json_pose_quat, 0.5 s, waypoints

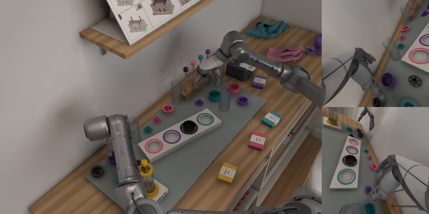R 673 -224 165, 0 0 -100, 71 70 0, 48, tips 11 7 134, 16 94 136, 7 47 80, -11 43 71. L 804 256 134, 0 0 -100, -77 64 -1, 104, tips 9 10 133, 25 -112 135, 7 -113 135, -11 -113 131. Base. Camera 92 701 1084, 50 -52 -69, -76 -64 -6
{"right": {"position": [0.673, -0.224, 0.165], "rotation": [0.001, -0.385, -0.923, -0.001], "gripper": 0.048, "thumb": [0.011, 0.007, 0.134], "index": [0.016, 0.094, 0.136], "middle": [0.007, 0.047, 0.080], "ring": [-0.011, 0.043, 0.071]}, "left": {"position": [0.804, 0.256, 0.134], "rotation": [0.001, -0.425, 0.905, -0.003], "gripper": 0.104, "thumb": [0.009, 0.010, 0.133], "index": [0.025, -0.112, 0.135], "middle": [0.007, -0.113, 0.135], "ring": [-0.011, -0.113, 0.131]}, "base": [0.000, 0.000, 0.000]}

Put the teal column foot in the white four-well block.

{"right": {"position": [0.684, -0.312, 0.110], "rotation": [0.001, -0.412, -0.911, 0.002], "thumb": [0.012, 0.007, 0.134], "index": [0.016, 0.095, 0.136], "ring": [-0.011, 0.044, 0.071]}, "left": {"position": [0.804, 0.255, 0.134]}}
